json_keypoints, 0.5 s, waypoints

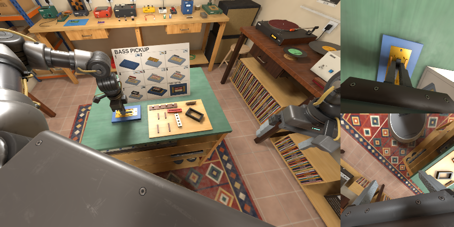R 390 -238 236, 0 0 -100, 0 100 0, 110. L 416 419 35, 0 0 -100, 87 49 0, 11. Base. Head 21 54. Camera 118 26 594, 55 21 -81, 35 -94 0
{"right": {"points": [390.1, -238.2, 356.2, 390.0, -303.2, 236.2, 390.3, -173.2, 236.3]}, "left": {"points": [416.0, 419.5, 155.5, 429.9, 427.0, 35.5, 402.9, 411.9, 35.4]}, "base": [0.0, 0.0, 0.000], "head": [0.360, 0.945]}

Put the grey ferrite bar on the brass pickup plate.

{"right": {"points": [390.2, -238.3, 356.1, 390.1, -303.3, 236.1, 390.3, -173.3, 236.2]}, "left": {"points": [415.3, 420.9, 155.3, 434.0, 431.1, 35.3, 397.2, 410.6, 35.2]}}
